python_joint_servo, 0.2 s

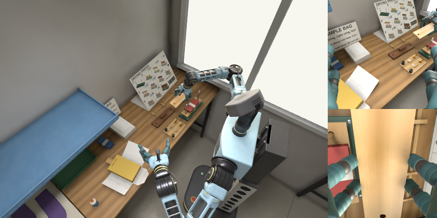R joints 88 77 -82 120 -100 86 -124, 458 -323 154, 25 -5 -97, 94 -23 26, 54, tips 19 -34 131, 19 36 131, -19 36 131, -19 -35 131. L joints 15 56 36 132 -71 80 -98, 393 238 404, 58 -75 -32, -80 -61 -1, 112, tips 19 66 131, 19 -66 131, -19 -66 131, -19 66 131. Torso joints 651. Base. Camera 168 610 1231, 26 -56 -78, -91 -41 -1
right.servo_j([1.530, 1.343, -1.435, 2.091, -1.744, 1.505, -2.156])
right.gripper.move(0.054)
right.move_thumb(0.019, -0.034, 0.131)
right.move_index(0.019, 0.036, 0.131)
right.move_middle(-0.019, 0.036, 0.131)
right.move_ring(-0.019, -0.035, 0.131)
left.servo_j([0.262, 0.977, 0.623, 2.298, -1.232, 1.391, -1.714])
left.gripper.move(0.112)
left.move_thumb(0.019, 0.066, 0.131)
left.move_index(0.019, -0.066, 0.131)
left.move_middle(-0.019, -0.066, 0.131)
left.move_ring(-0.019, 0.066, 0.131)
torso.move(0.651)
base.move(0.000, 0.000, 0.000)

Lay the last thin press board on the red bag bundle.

right.servo_j([1.575, 1.428, -1.382, 2.088, -1.546, 1.695, -2.248])
right.gripper.move(0.039)
right.move_thumb(0.019, -0.019, 0.128)
right.move_index(0.019, 0.012, 0.126)
right.move_middle(-0.019, 0.012, 0.126)
right.move_ring(-0.019, -0.012, 0.126)
left.servo_j([0.262, 0.979, 0.623, 2.298, -1.233, 1.390, -1.713])
